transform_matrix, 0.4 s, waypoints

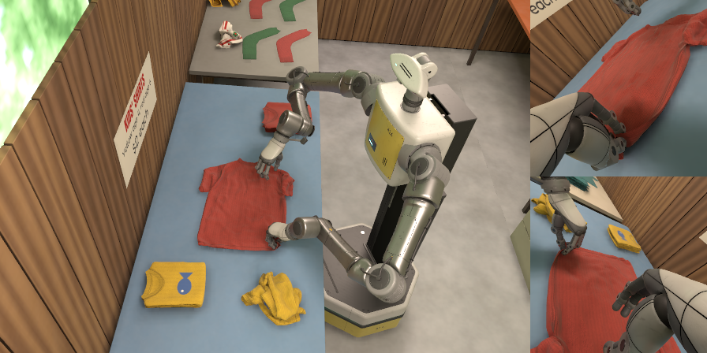R 482 -180 131, 1 0 -100, 87 49 1, 44, tips 14 21 134, 25 81 135, 6 81 135, -11 82 132. L 530 94 25, 0 1 -100, -64 77 0, 0, tips 20 -57 129, 27 -66 137, 5 -56 134, -11 -54 131. Base. Camera 946 1076 1590, -22 -63 -74, -96 29 4
right matrix: -0.489 0.872 0.008 0.482 0.872 0.489 -0.003 -0.180 -0.007 0.005 -1.000 0.131; gripper: 0.044; thumb: 0.014 0.021 0.134; index: 0.025 0.081 0.135; middle: 0.006 0.081 0.135; ring: -0.011 0.082 0.132
left matrix: -0.770 -0.638 0.005 0.530 -0.638 0.770 0.006 0.094 -0.008 0.002 -1.000 0.025; gripper: 0.000; thumb: 0.020 -0.057 0.129; index: 0.027 -0.066 0.137; middle: 0.005 -0.056 0.134; ring: -0.011 -0.054 0.131
base: 0.000 0.000 0.000

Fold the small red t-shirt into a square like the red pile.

right matrix: -0.515 0.857 0.001 0.468 0.857 0.515 -0.005 -0.184 -0.005 -0.001 -1.000 0.127; thumb: 0.014 0.020 0.134; index: 0.025 0.080 0.135; ring: -0.011 0.081 0.132
left matrix: -0.769 -0.639 0.005 0.531 -0.639 0.769 0.005 0.094 -0.007 0.001 -1.000 0.025; thumb: 0.023 -0.083 0.111; index: 0.020 -0.034 0.122; middle: 0.006 -0.046 0.128; ring: -0.011 -0.053 0.131
